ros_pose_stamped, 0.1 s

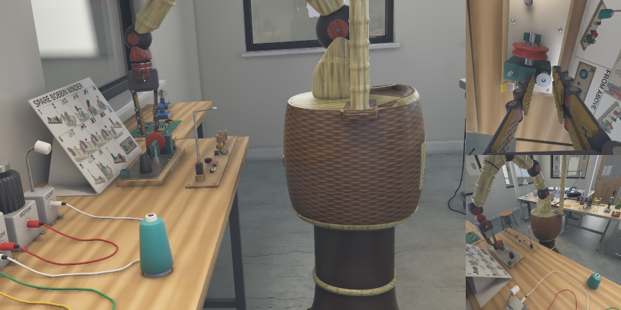R 633 5 109, 0 -1 -100, 94 35 0, 29. Base. Camera -76 1525 471, 27 -92 -28, -96 -26 -7
pose: {position: {x: 0.6334, y: 0.0051, z: 0.1094}, orientation: {x: 0.571, y: 0.821, z: -0.002, w: 0.004}}
gripper: {position: 0.0293}
base: {forward: 0.0000, left: 0.0000, turn_left: 0.000}

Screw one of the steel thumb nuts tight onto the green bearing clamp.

pose: {position: {x: 0.6336, y: 0.0054, z: 0.1092}, orientation: {x: 0.415, y: 0.910, z: -0.002, w: 0.003}}
gripper: {position: 0.0143}
base: {forward: 0.0001, left: -0.0002, turn_left: 0.000}
